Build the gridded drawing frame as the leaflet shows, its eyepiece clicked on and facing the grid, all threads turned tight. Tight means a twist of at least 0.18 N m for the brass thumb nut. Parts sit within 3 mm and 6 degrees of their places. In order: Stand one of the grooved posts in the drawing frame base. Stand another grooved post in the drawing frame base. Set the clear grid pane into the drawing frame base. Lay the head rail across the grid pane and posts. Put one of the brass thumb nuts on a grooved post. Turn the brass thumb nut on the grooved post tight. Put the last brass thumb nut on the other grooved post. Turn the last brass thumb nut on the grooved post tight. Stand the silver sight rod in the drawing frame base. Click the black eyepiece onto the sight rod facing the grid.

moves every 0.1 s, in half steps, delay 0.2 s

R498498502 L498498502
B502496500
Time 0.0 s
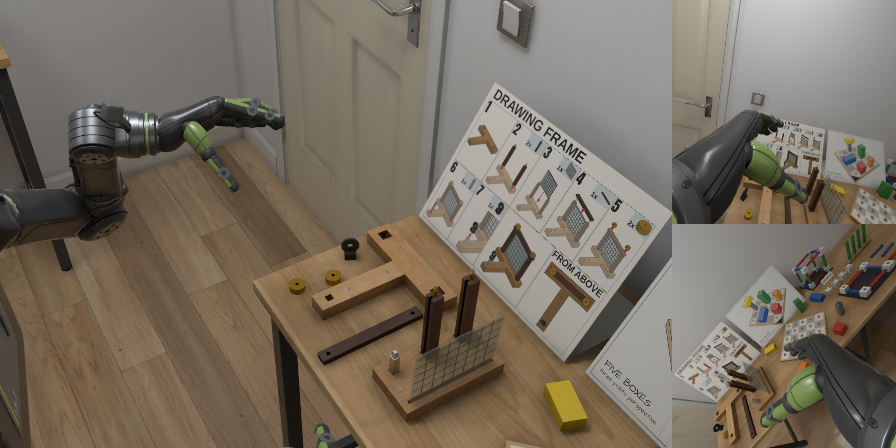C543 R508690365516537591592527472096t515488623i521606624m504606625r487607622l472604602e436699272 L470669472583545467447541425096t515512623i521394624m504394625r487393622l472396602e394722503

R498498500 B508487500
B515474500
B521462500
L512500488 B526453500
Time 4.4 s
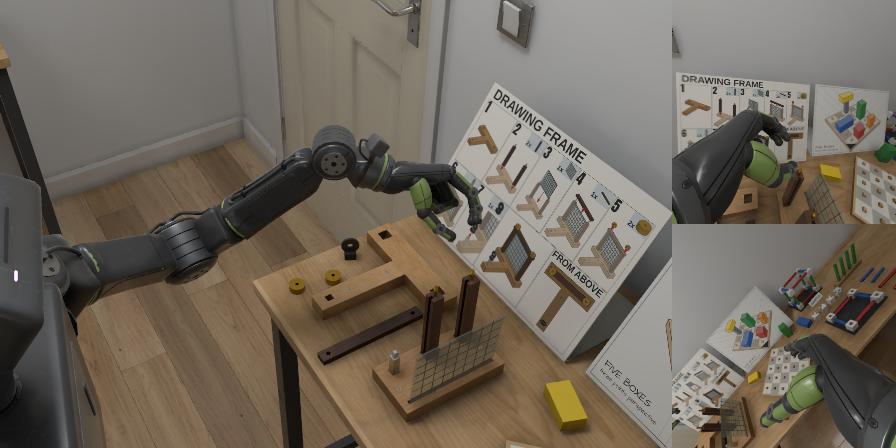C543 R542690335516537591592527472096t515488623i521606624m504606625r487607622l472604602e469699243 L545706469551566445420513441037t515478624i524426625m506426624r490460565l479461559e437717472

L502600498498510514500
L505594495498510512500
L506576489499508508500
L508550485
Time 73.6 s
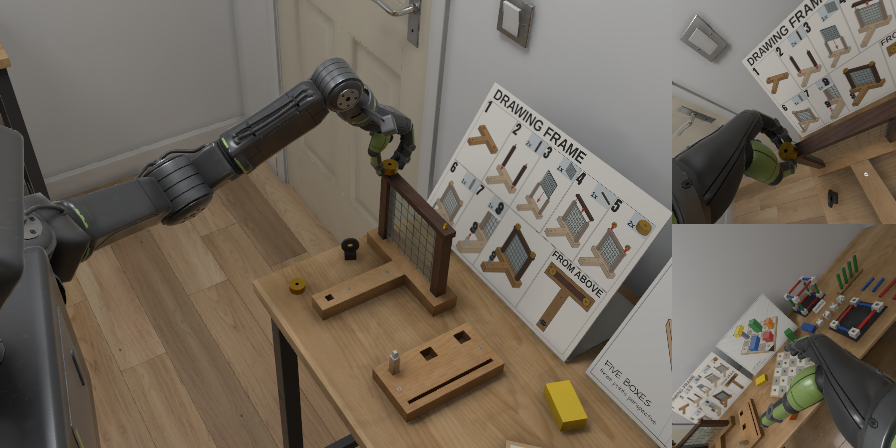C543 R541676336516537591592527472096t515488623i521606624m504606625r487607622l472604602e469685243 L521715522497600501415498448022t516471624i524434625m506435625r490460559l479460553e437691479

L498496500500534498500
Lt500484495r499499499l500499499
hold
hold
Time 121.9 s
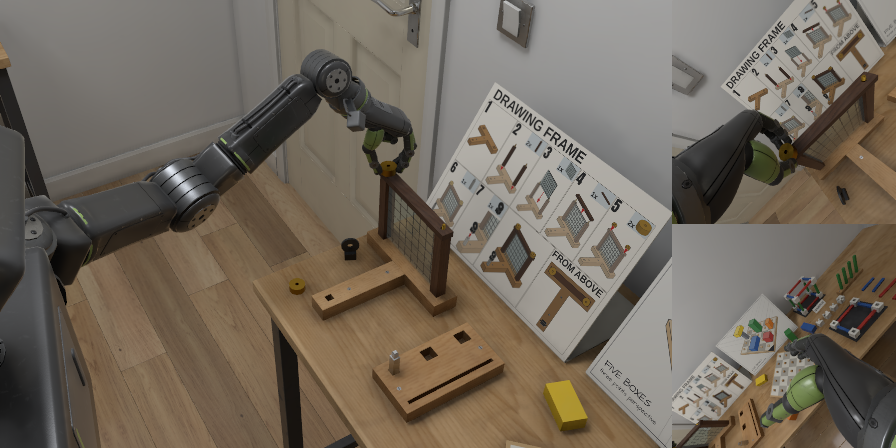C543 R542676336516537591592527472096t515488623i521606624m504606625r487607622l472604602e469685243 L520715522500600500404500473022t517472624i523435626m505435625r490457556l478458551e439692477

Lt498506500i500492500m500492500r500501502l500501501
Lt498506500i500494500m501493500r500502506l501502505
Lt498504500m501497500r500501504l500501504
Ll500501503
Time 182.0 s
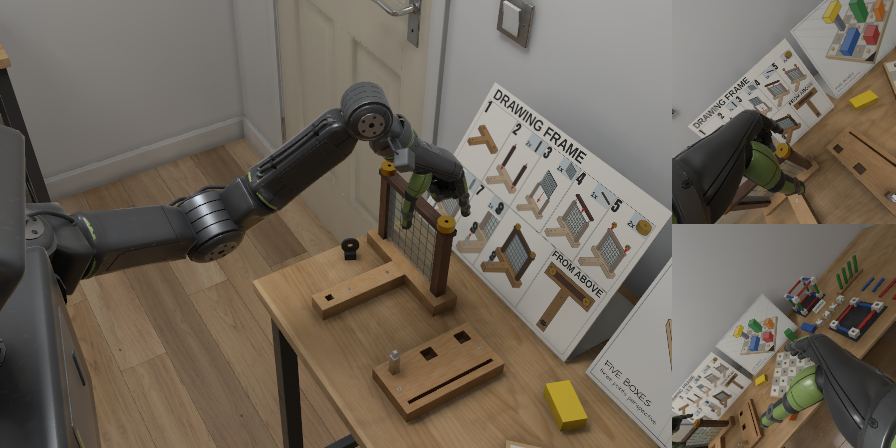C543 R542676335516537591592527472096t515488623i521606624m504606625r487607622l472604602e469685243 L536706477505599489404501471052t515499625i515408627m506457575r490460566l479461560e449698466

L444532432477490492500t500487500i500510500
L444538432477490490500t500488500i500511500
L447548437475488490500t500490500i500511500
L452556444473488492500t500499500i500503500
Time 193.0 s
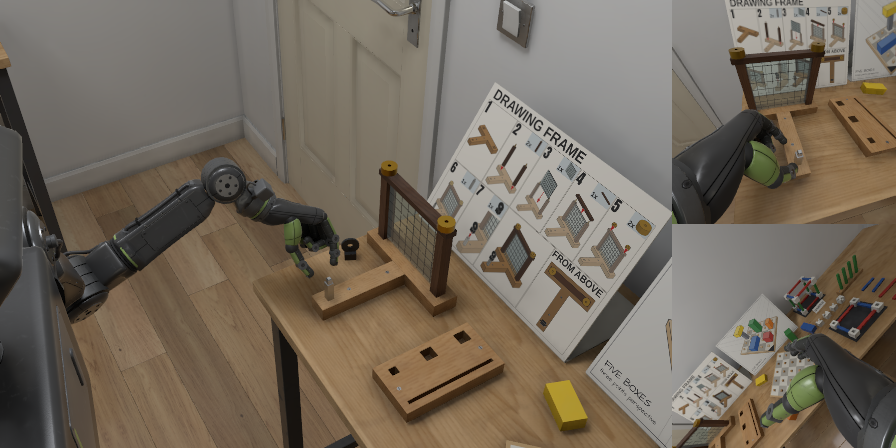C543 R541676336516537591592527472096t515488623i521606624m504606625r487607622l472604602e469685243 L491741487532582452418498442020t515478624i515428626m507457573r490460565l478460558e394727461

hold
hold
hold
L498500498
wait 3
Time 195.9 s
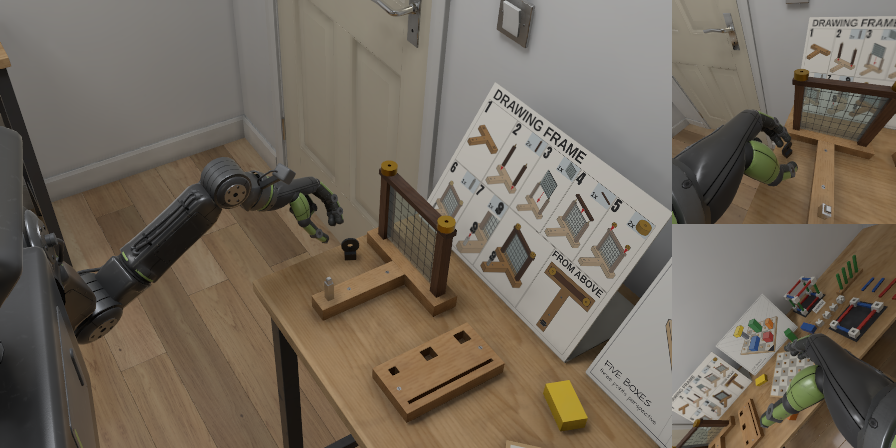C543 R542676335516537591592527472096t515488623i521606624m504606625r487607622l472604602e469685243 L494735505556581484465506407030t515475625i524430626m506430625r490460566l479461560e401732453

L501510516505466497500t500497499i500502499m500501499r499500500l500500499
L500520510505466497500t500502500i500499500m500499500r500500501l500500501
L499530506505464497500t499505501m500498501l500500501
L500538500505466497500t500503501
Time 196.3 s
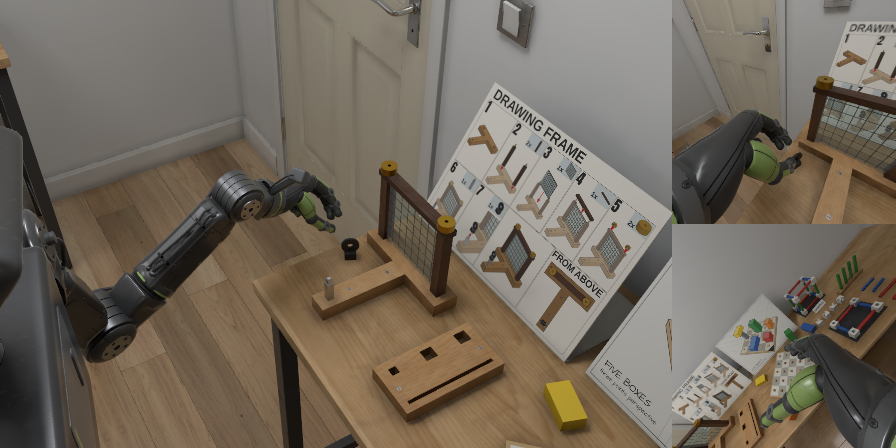C543 R542676335516537591592527472096t515488623i521606624m504606625r487607622l472604602e469685243 L495736510560580500487509401020t515470623i523435625m506434624r490460565l479461559e406734448

L504542499505468497500e519510458
L510540502502476498500e506502485
L513534506502486498500e499496508
L511522506e498496514
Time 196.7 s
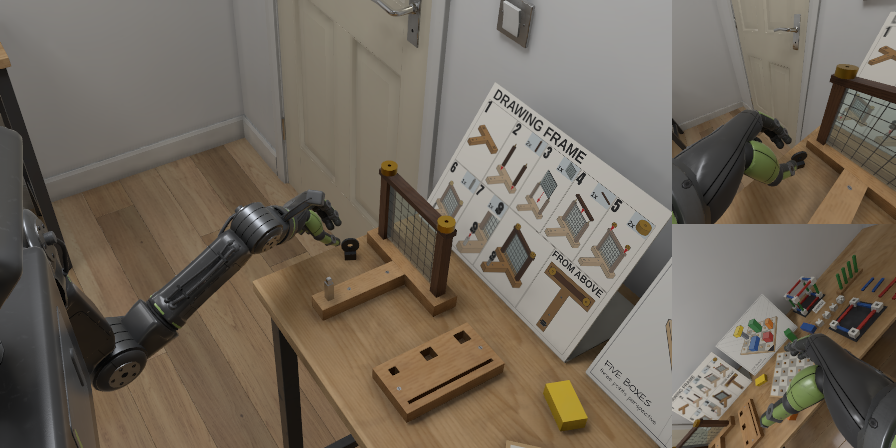C543 R542676335516537591592527472096t515488623i521606624m504606625r487607622l472604602e469684243 L497746510559579517513512402026t515474624i523433625m506432625r490460566l479461560e412737437

L504510503500498500500e499498508
hold
hold
L500500502t500499500i500501500m500501500
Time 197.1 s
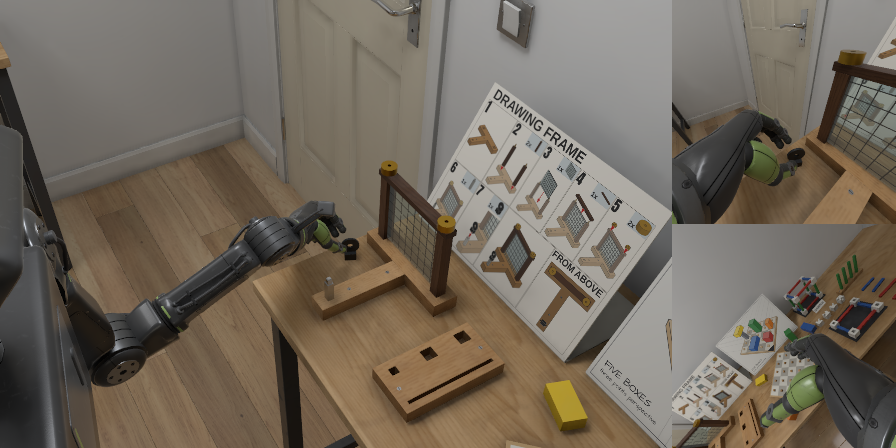C543 R542676335516537591592527472096t515488623i521606624m504606625r487607622l472604602e469685243 L498749511559578520516513402026t515474624i523433625m506432625r490460566l479461560e411737439

L507508505t500495500i500504500m500505500
L517518509502500500500
L519522509t500495500i500505500m500505500
L515520506t500496500i500505500m500505500
L508510503t500496500i500505500m500505500
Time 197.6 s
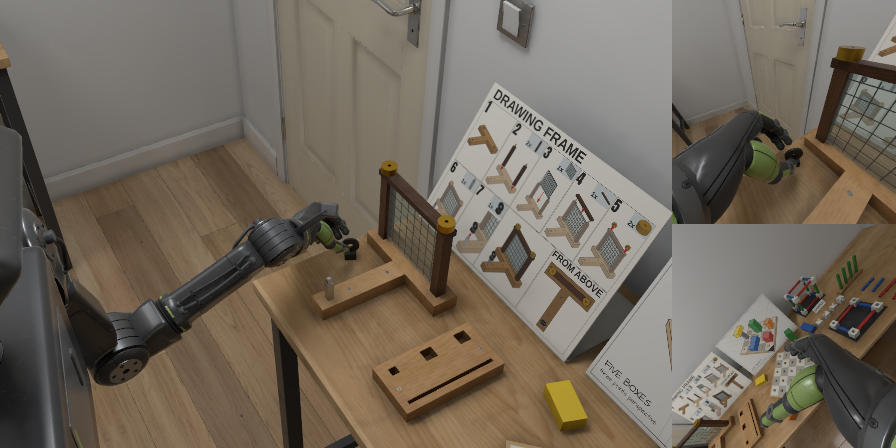C543 R542676335516537591592527472096t515488623i521606624m504606625r487607622l472604602e469684243 L500751512559578520515513402019t515470624i523436625m506436625r490460566l479461560e413736439

L502502500t500496500i500505500m500505500
Lt500496500i500505500m500505500
Lt500496500i500505500m500505500
Lt500496500i500505500m500505500
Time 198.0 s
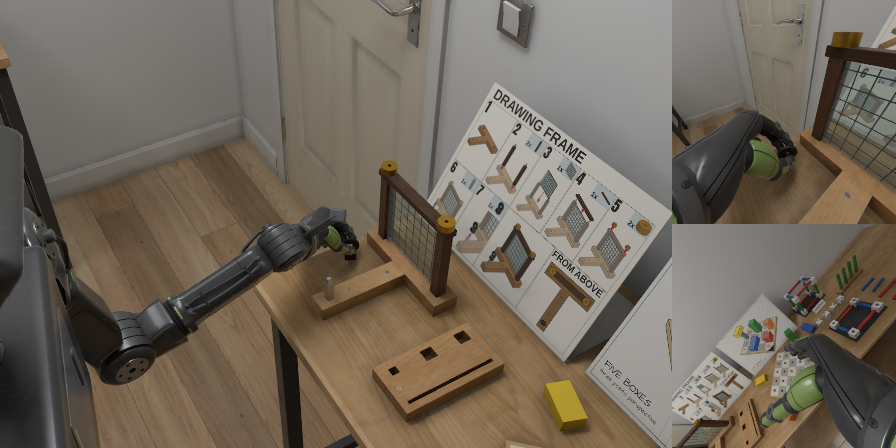C543 R542676335516537591592527472096t515488623i521606624m504606625r487607622l472604602e469684243 L503754513559578520516514402008t515465624i524442625m506442625r490460566l479461560e415736439

Lt500496500i500505500m500504500
Lt500497499i500502499m500501499
Lt500493497i499503498m500502498r500500498l500500499
Lt501488495i498505497m500505497r500500497l501500497
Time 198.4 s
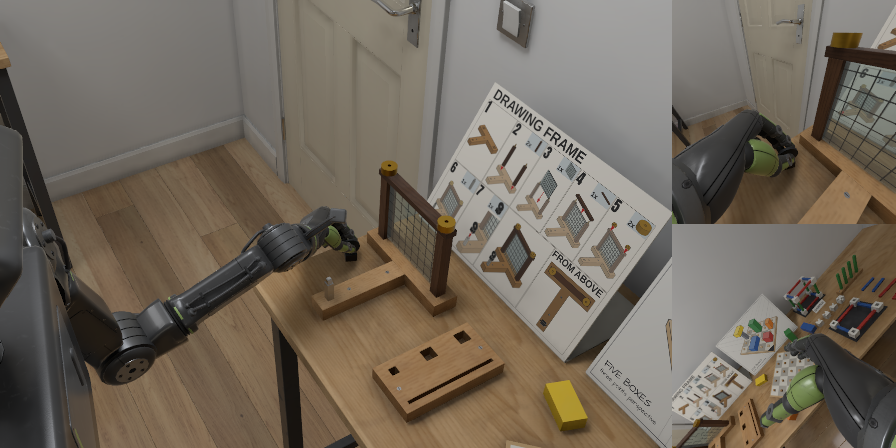C543 R542676335516537591592527472096t515488623i521606624m504606625r487607622l472604602e469684243 L503754513559578520515514402000t515462625i524447626m506447626r490460566l479461560e415736439

Lt501487495
L496486501i498506498m499506497r500500497l501499497
L498472502i499507497r500500497
L498464502l500500498
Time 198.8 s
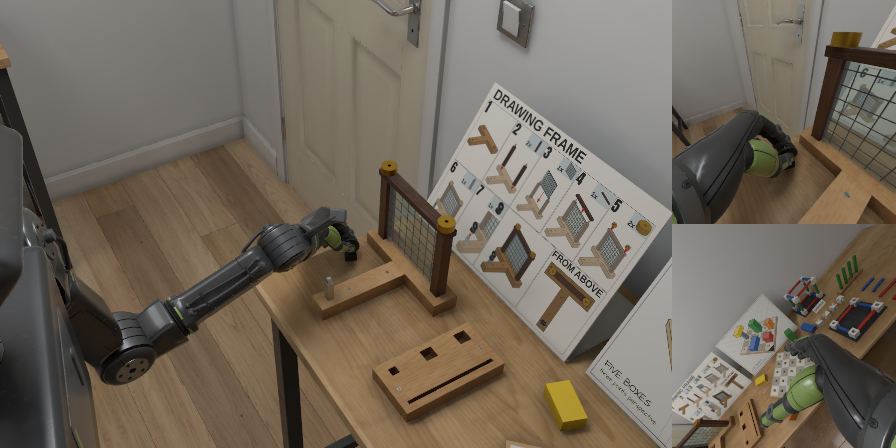C543 R542676335516537591592527472096t515488623i521606624m504606625r487607622l472604602e469684243 L503754513559578520515514402000t515460624i523447625m507447625r490460563l479461557e415736439

L498464500t502489496r500500497l500500498
L498476500
Li498506498r499499497l500499498
hold
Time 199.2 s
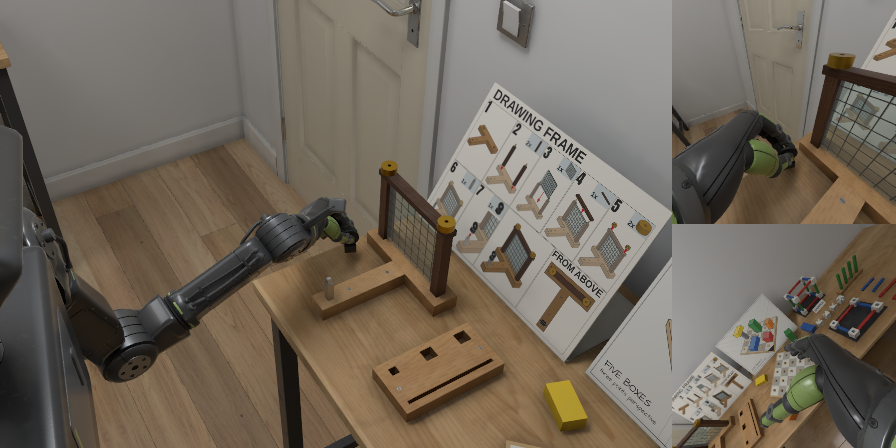C543 R542676335516537591592527472096t515488623i521606624m504606625r487607622l472604602e469684243 L503748513559578520515514402000t515460624i524447625m506448625r491460560l479460555e416735440

hold
L489498494500510498500t503481493i498510496m500509496r500499499l500499499
L478498488500520498500t504475488i497514494m499512493
L468496483500528500500t504474488m499512493r500499499l500499499
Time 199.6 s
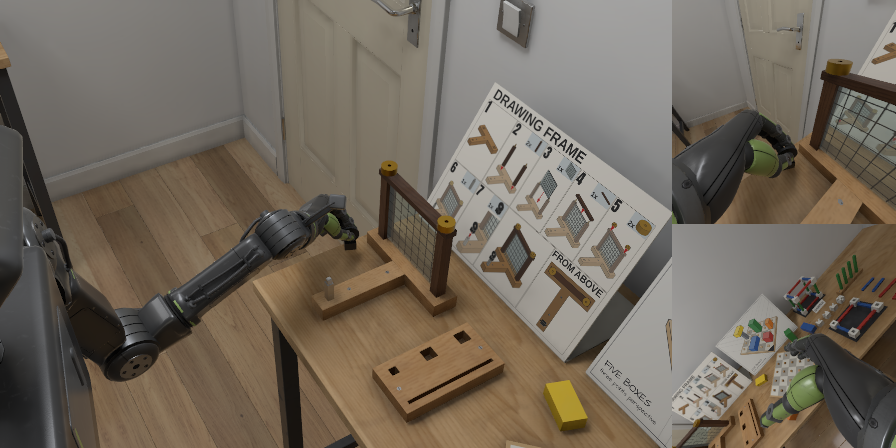C543 R542676335516537591592527472096t515488623i521606624m504606625r487607622l472604602e469685243 L503747513559578520515514402000t515460624i524447625m506448625r490459558l478459553e416735440

L467494479500534500500i496514494m500513493r500499499e422496532
L470490475500538498500e417488539
L474486470500540498500t504473487i495515493m499513492r500499499e422480542
L481482469500540500500
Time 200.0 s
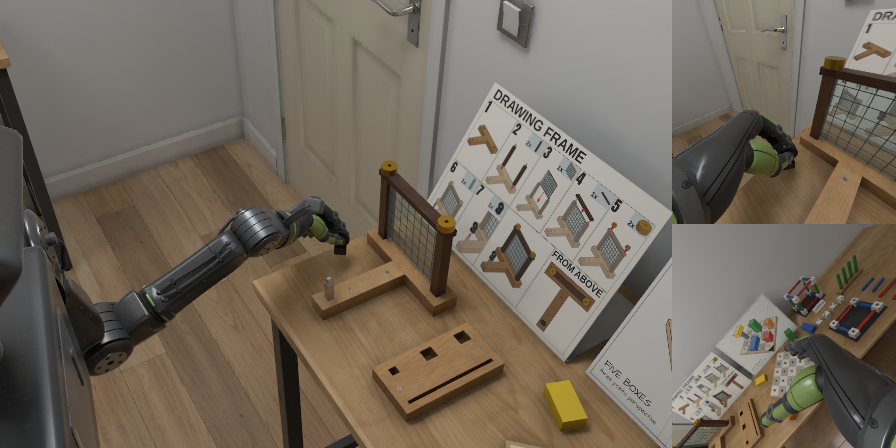C543 R541676335516537591592527473096t515488623i521606624m504606625r487607622l472604602e469685243 L497746508562578507493514401000t515459623i525448625m505448625r490458556l478458551e399735446

L487478468498540500500
L493474467498540500500
L497472465500538498500
L500470464500538498500t503476489i495513494m496512494
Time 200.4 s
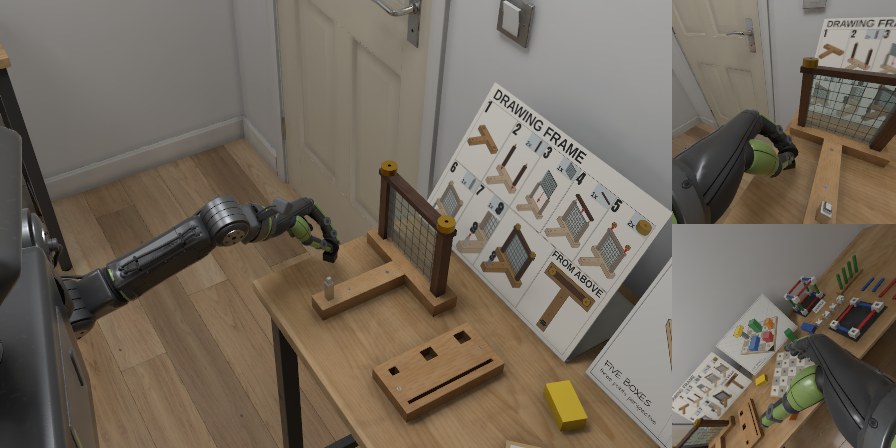C543 R541676335516537591592527472096t515488623i521606624m504606625r487607622l472604602e469685243 L493743501562578490468514406000t516459624i525448625m509448625r490457556l478458551e388730454

L502468464498540498500t503474488i495514493m496513493
L504466464498540500500t503477490i496513494m498511494l500500499
L504468464500540500500t505474488i497515493m500512493
L504470462500538498500t505473486i497516492m499513492
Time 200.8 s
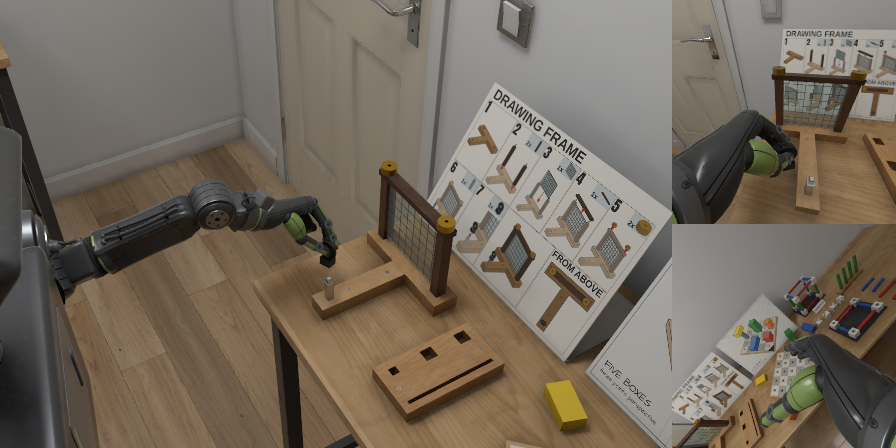C543 R541676335516537591592527472096t515488623i521606624m504606625r487607622l472604602e469685243 L493737493557577473443514419000t515459623i523447625m505449625r490457556l478458551e381721464

L503476466498534498500
L502494476498526500500t505473487
L500510486500516500500t504474488m500512493e500488510
L499510494e497494504
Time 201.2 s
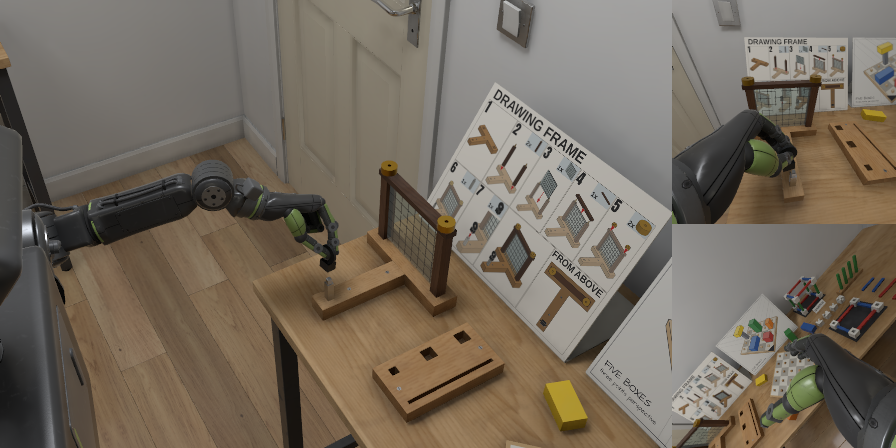C543 R541676336516537591592527472096t515488623i521606624m504606625r487607622l472604602e469685243 L494731485548577458423514438000t515458623i522447625m505449625r490457556l478458550e379712473

L498504498
hold
hold
L498498500500502498500
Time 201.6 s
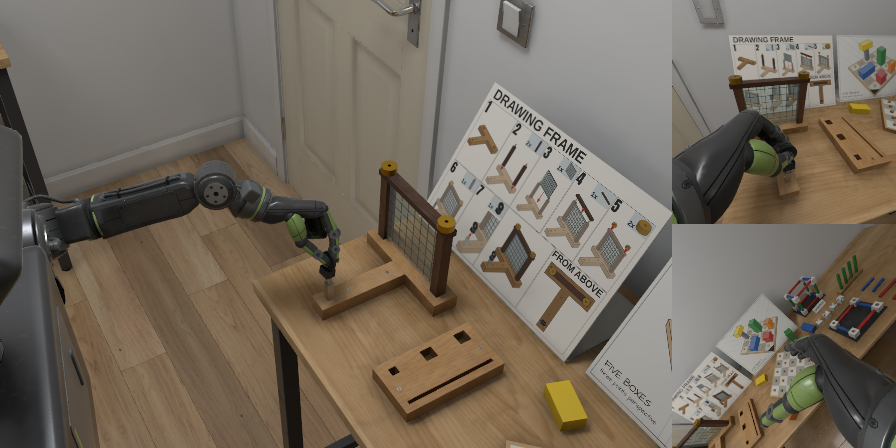C543 R541676336516537591592527472096t515488623i521606624m504606625r487607622l472604602e469684243 L494733483545577455419514444000t515459623i521446625m504449625r490457556l478458550e379710475

L498502498503506492500t503474487i498518492
L499508496508510487500
L499510496508508489500
L498510498t502478490i496514493m502510494
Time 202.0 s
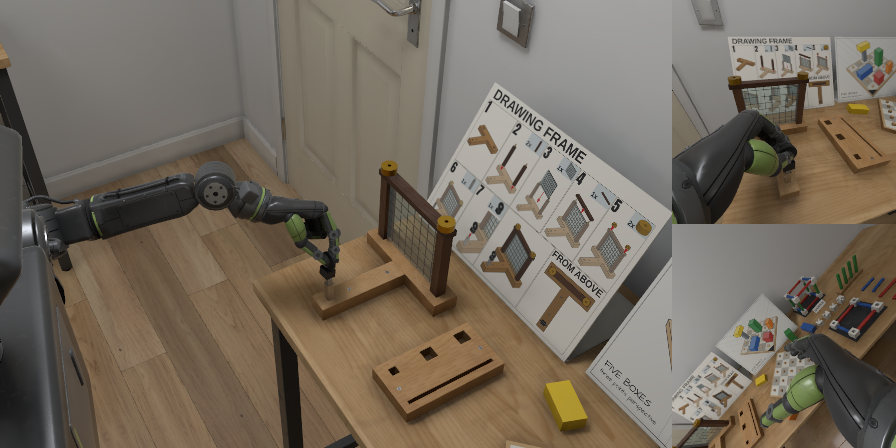C543 R541676335516537591592527472096t515488623i521606624m504606625r487607622l472604602e469685243 L494733483546576455418517445000t515459623i522447625m504449625r490457556l478458550e379710474

L498510498500500498500t501482493i496512495m502509495
L498510498
L498498500t501480491i495513494
Lt501477489i495516492m498512493
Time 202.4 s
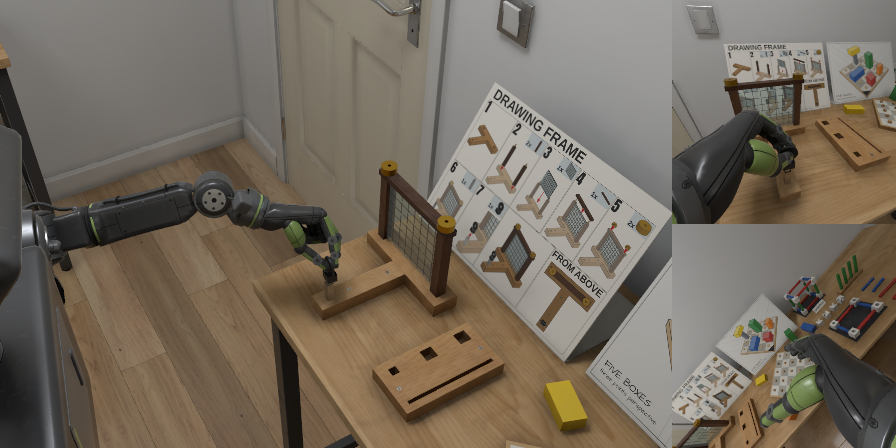C543 R541676335516537591592527472096t515488623i521606624m504606625r487607622l472604602e469685243 L494735482549575456417523449000t516459624i525447625m507448625r490457556l478458550e378712472

hold
Li497515493
hold
hold
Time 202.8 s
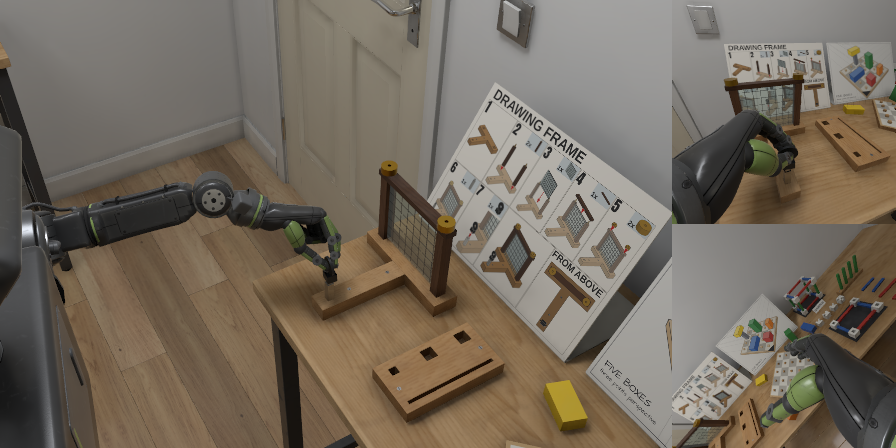C543 R541676336516537591592527472096t515488623i521606624m504606625r487607622l472604602e469685243 L494735482548575456417523449000t515459623i525448625m508448625r490457556l478458550e378712472

L500498500t502477490i493512495
L500490500t502482493i493509496m497511495
L500484500m497511494
L498486500500498500500
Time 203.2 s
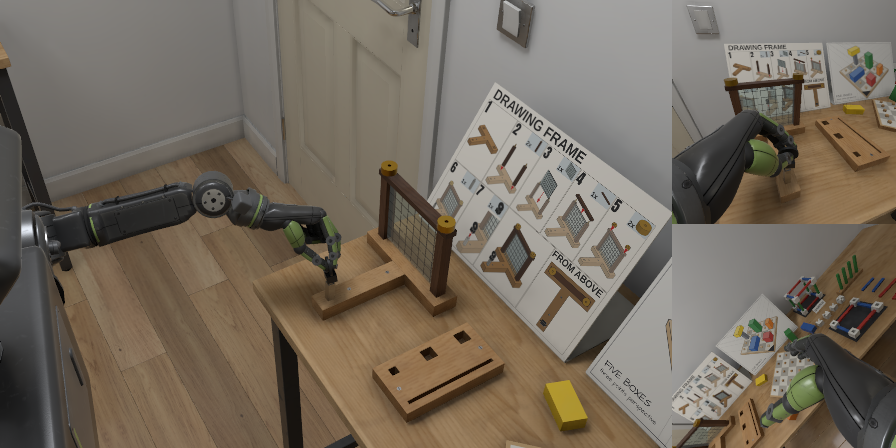C543 R541676335516537591592527472096t515488623i521606624m504606625r487607622l472604602e469685243 L494735482548575456417523449000t515459624i527450625m508447625r490457556l478458550e378712472

L498492500t503481492
hold
hold
hold
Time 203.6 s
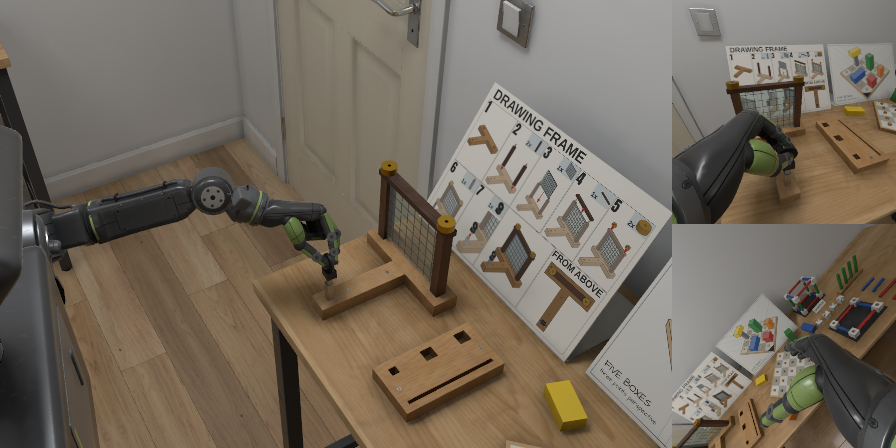C543 R541676336516537591592527472096t515488623i521606624m504606625r487607622l472604602e469685243 L494733482548576456418522448000t515460624i523448625m505449625r490457556l478458550e378711473

L500500500500500502500i497512494m501509495
L502502502496496510500
L504504503491490517500
L502506502494492513500
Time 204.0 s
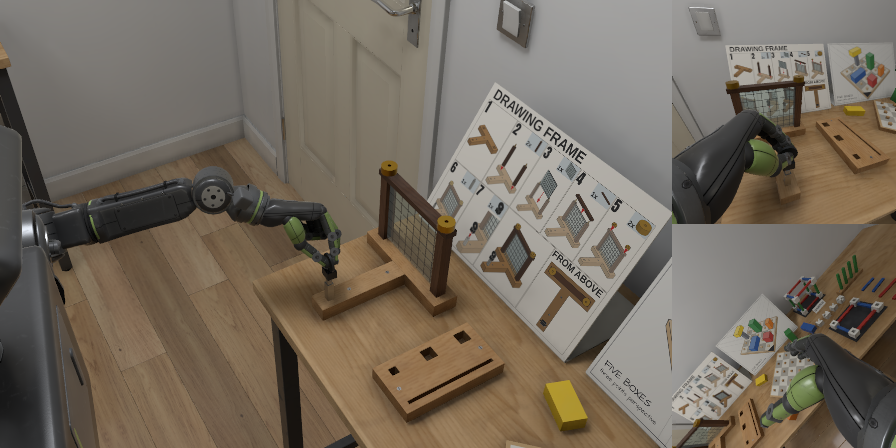C543 R541676336516537591592527472096t515488623i521606624m504606625r487607622l472604602e469685243 L494733482547576456417521448000t515459624i523448625m506448625r490457556l478458550e378711473

L500508500497496506500
L498510500
L498510500
L498510500
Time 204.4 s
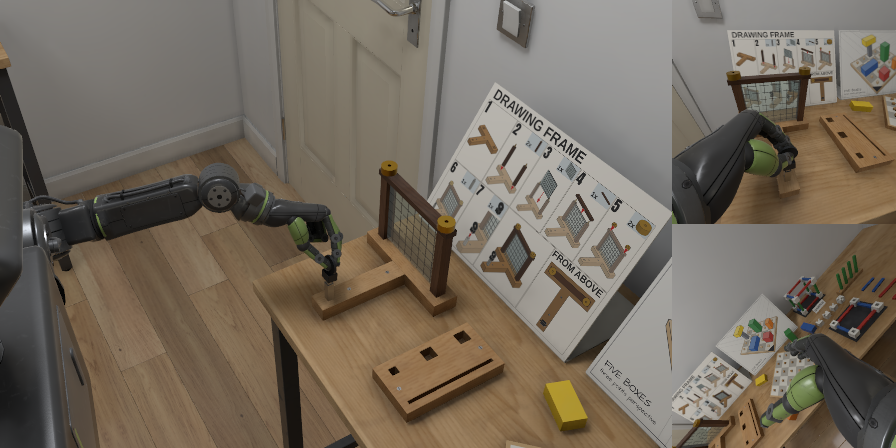C543 R542676336516537591592527472096t515488623i521606624m504606625r487607622l472604602e469685243 L495735483544578455419512443000t515459624i522448625m507449625r490457556l478458550e380711474

L498508500
L498504500
hold
hold
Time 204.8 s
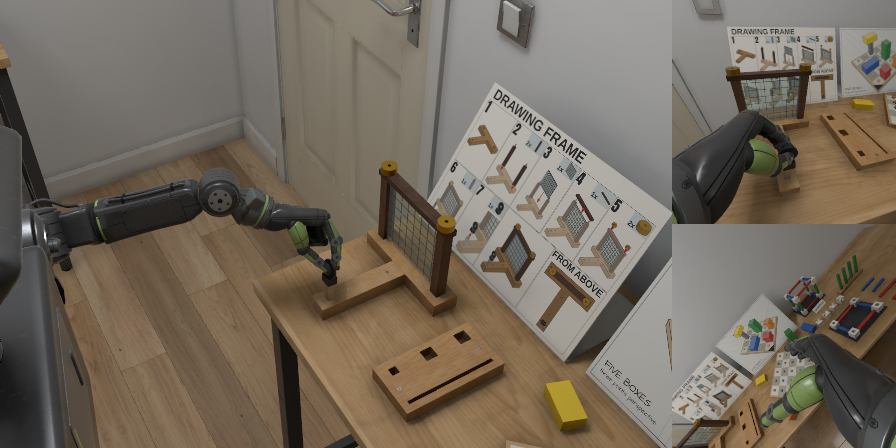C543 R541676336516537591592527472096t515488623i521606624m504606625r487607622l472604602e469685243 L494737483544578455419512443000t515459624i522448625m507449625r490457556l478458550e380711474

L498502500
L498506500
L498510498
L498514498t502479491i498513494m498511494
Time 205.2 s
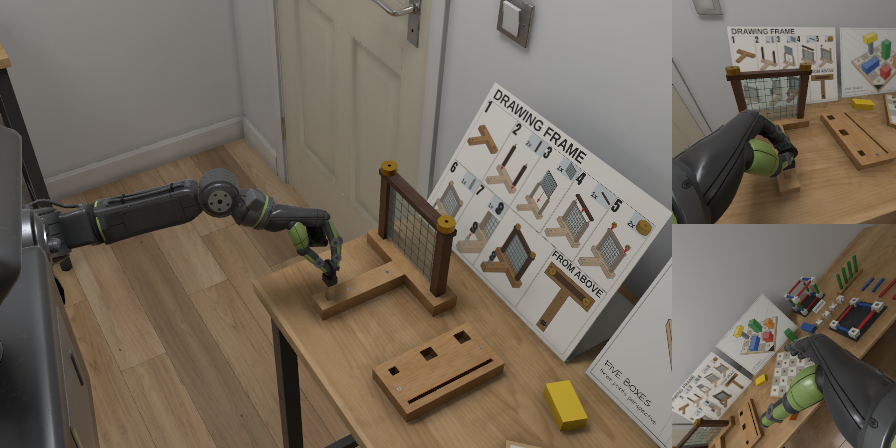C543 R541676335516537591592527472096t515488623i521606624m504606625r487607622l472604602e469685243 L494738483544578455419513443000t515459624i522448625m507448625r490457556l478458550e380711474

L498516500t502476489i498515493m498512493
L498520500t502474487i497516492m497513492
L500524498i494515493m496513492
L500526498
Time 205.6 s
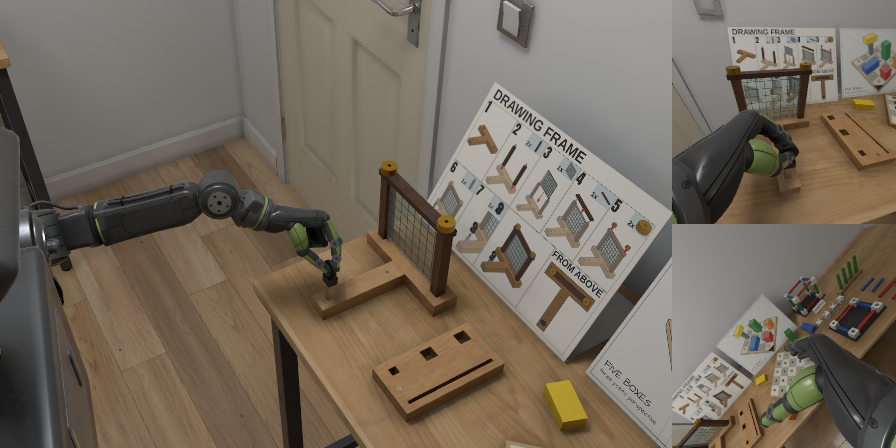C543 R541676335516537591592527472096t515488623i521606624m504606625r487607622l472604602e469685243 L494738483545577455419514443000t518459623i527448625m509448625r490457556l478458550e380712473

L498530498t501474487i497515493
L498534498
L498538498
L498542498
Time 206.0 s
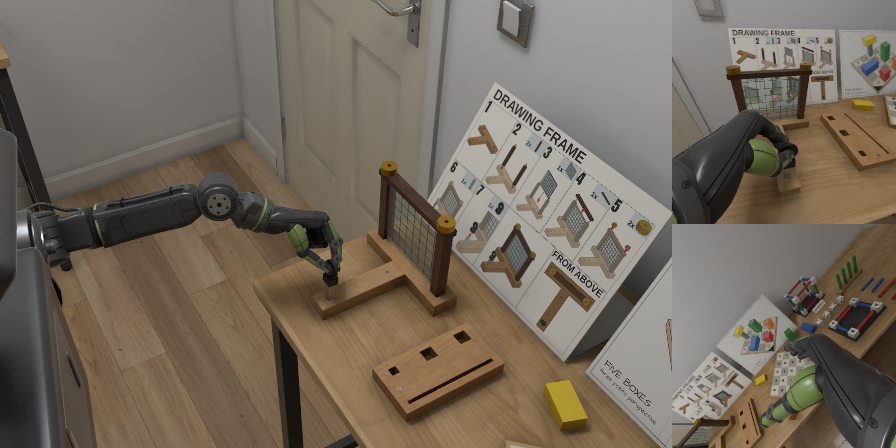C543 R541676335516537591592527473096t515488623i521606624m504606625r487607622l472604602e469685243 L494738483546577455419515443000t518456622i522446625m507447625r490457556l478458550e380712473

L498544500
hold
hold
hold
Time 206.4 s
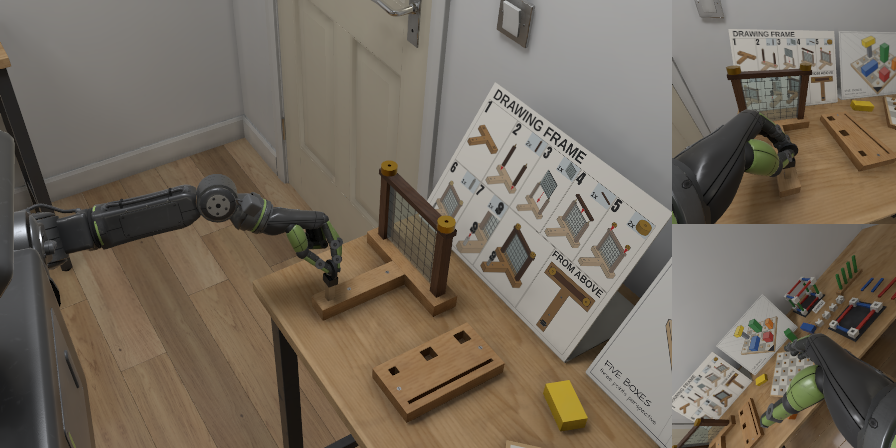C543 R541676335516537592592527473096t515488623i521606624m504606625r487607622l472604602e469685243 L494739483546576455419516443000t519456622i523446625m508447625r490457556l478458550e380713473

L500524498
L500508498t500482492i498512495m498511495
L500504498t500494498i500504499m499504499
Lt500501500i500499500m500499500
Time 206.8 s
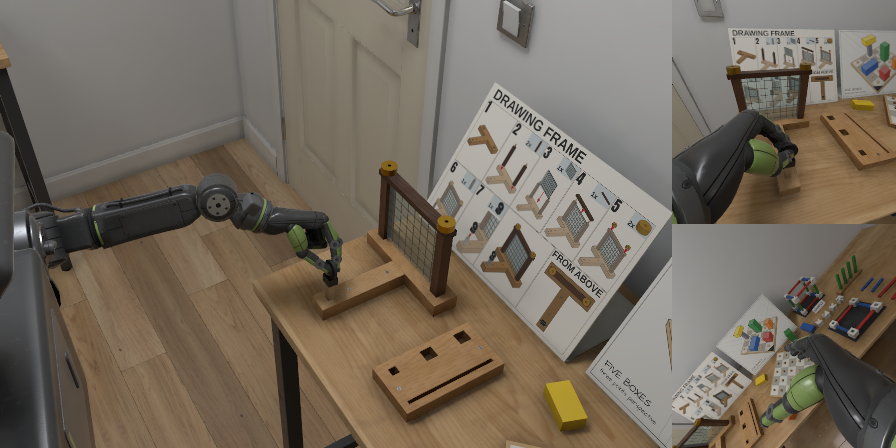C543 R541676335516537591592527472096t515488623i521606624m504606625r487607622l472604602e469684243 L494739483545577455419514443000t518456622i523446625m508447625r490457556l478458550e380712473

Lt500502500i500497500m500497500
Lt500504499i500495499m500495499
Lt498510501i500492500m500491500r500502504l501502504
L502504500t497512501i500494500m499490500r500501504l500501503
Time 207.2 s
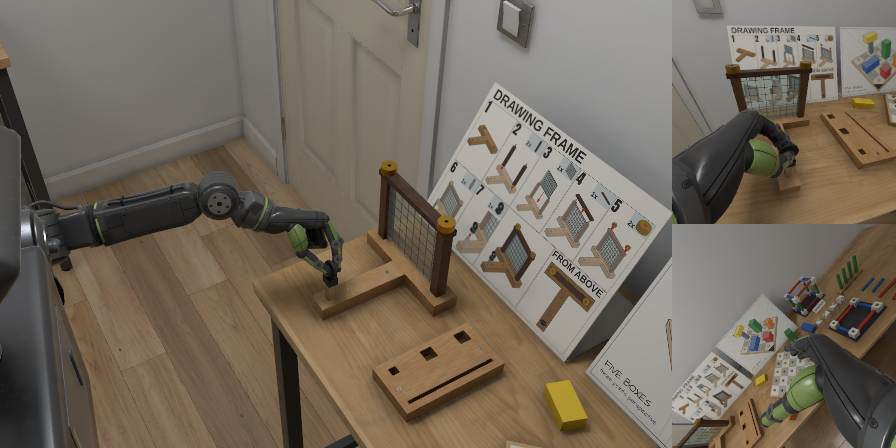C543 R541676335516537591592527472096t515488623i521606624m504606625r487607622l472604602e469684243 L494739483544578455419513443001t519459622i523443625m508444624r490457556l478458550e380712473

Lt497510502m499494501r500502507l501502505
L498494502t498507501i501495500m499495501
L487480508r500500504l500500502
L477460519t500505500i501494500m499495500r500500502l500500502
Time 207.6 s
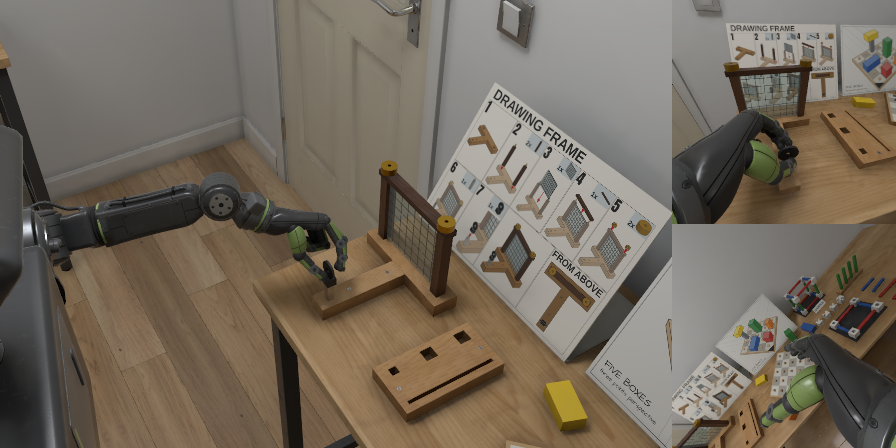C543 R542676336516537591592527472096t515488623i521606624m504606625r487607622l472604602e469684243 L495740483544578455419512443020t516471624i523437625m507435625r490460562l478460555e380712473

L469440527t500515500i500484500m500485500r500500502
L467428529t500517500i500483500m500484500r500500502
L469416527l500500502
L472414524
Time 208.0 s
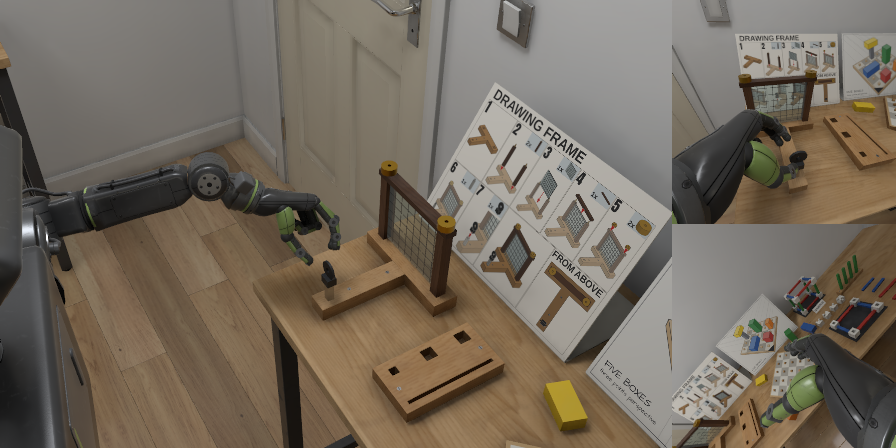C543 R541676336516537591592527472096t515488623i521606624m504606625r487607622l472604602e469684243 L490730488544578455419513443043t515482624i524424626m506424626r490460565l478461558e377707476

L479428517
L484452512l501500501
L493474507
hold
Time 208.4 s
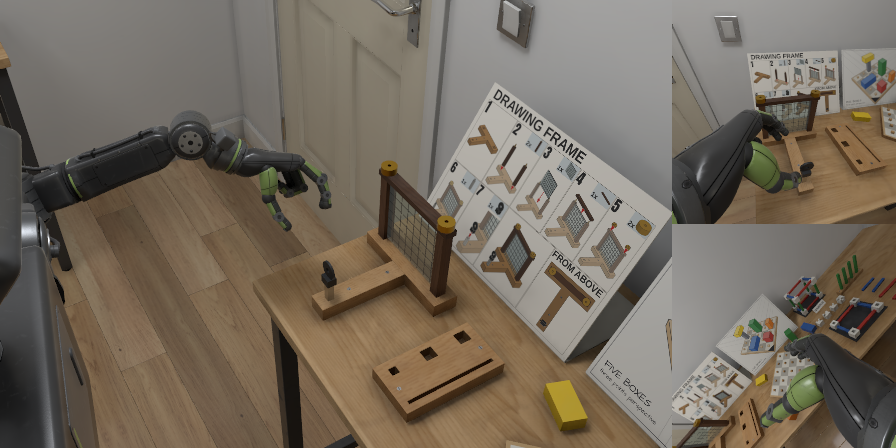C543 R541676336516537591592527472096t515488623i521606624m504606625r487607622l472604602e469685243 L484713493544578455419513443060t515491624i524416625m507416625r490459566l478461559e373699480

hold
hold
hold
hold
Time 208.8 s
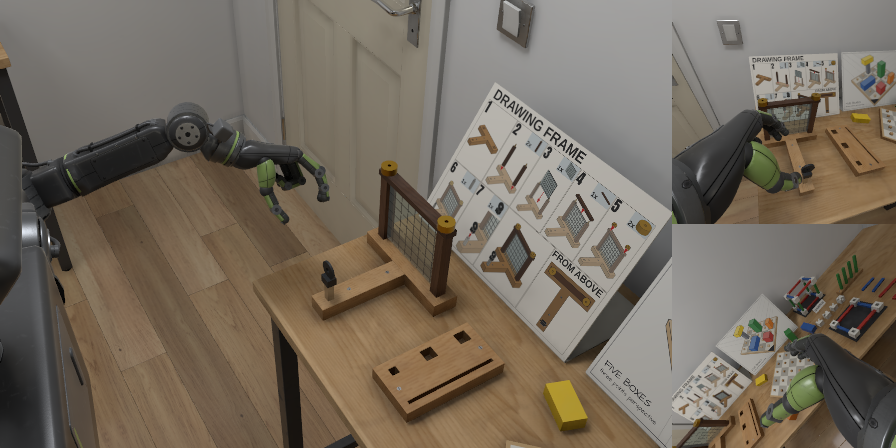C543 R541676336516537591592527472096t515488623i521606624m504606625r487607622l472604602e469685243 L484712493544578455419512443060t515491624i524416625m507416625r490459566l479461560e373698480

hold
hold
hold
hold
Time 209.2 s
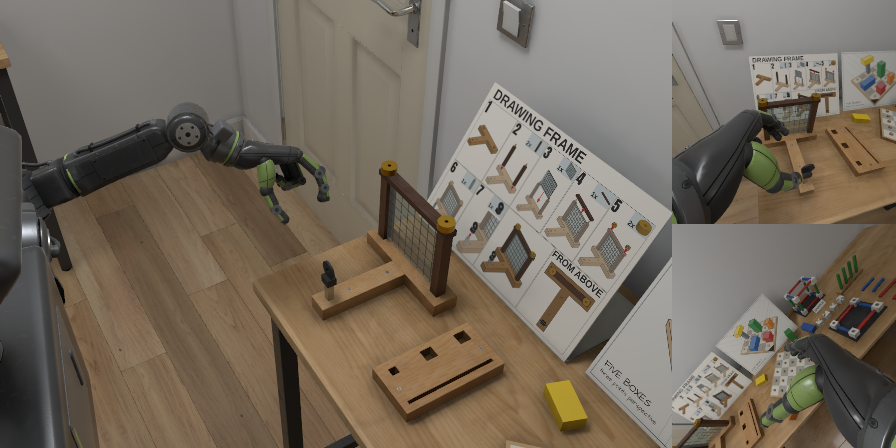C543 R541676336516537591592527472096t515488623i521606624m504606625r487607622l472604602e469685243 L484712493544578455419512443060t515491624i524416625m507416625r490459566l479461560e373698480

hold
hold
hold
hold
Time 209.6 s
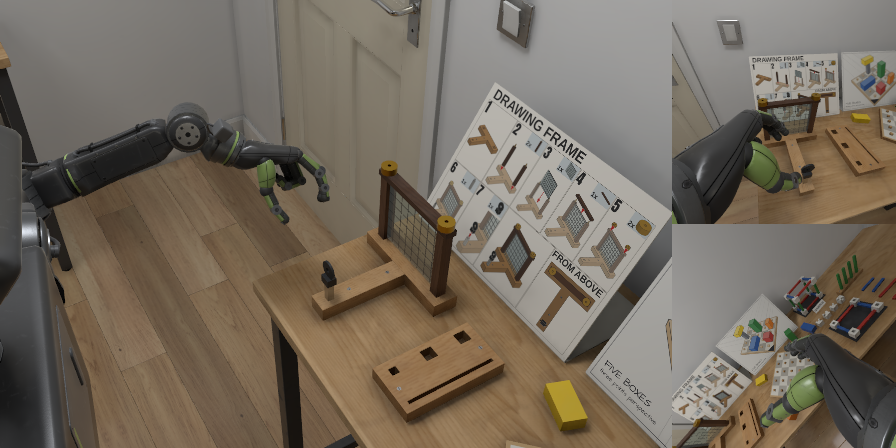C543 R541676336516537591592527472096t515488623i521606624m504606625r487607622l472604602e469685243 L484712493544578455419512443060t515491624i524416625m507416625r490459566l479461560e373698480

done
